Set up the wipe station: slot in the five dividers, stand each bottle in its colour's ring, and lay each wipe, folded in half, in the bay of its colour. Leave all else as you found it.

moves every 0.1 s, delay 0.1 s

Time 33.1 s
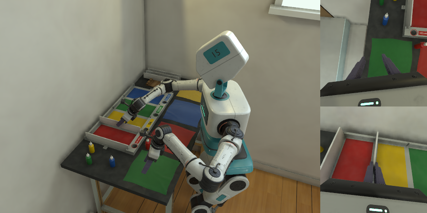C537 R438805601444580524539500592005e519757645 L486781490466594504514501599064e555729429

R500505500
R500505500
hold
hold
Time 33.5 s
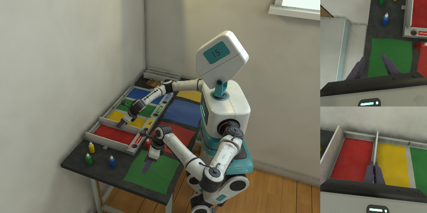C537 R438807601444579524539500592005e520758646 L486781490466594504514501599064e555729429

hold
R500501500500500499521
hold
hold
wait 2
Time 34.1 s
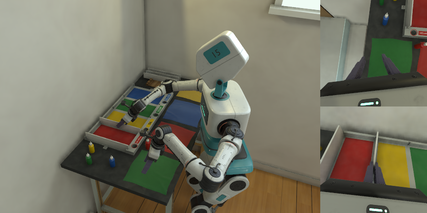C537 R438807601444579524539500592014e519758645 L486781490466594504514500599064e555729429

hold
hold
hold
R500496500
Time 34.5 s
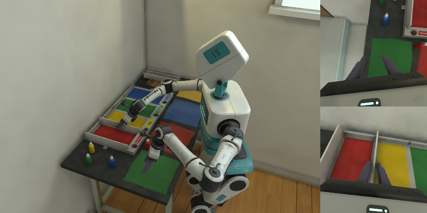C537 R438807601444579524539500592026e519758645 L486781490466594504514500599064e555729429

R500491500
R500483500499500499500
R501476501
R503468505500500498500
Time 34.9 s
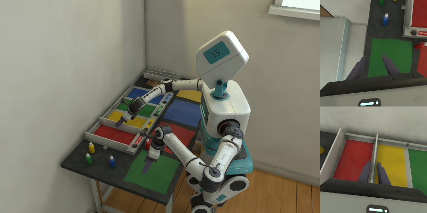C537 R438800601445580523539500592026e519756646 L486781490466594504514500599064e555729429

R506465511500500498500e499481509
R511476524e507486523
R515491536
R517498541
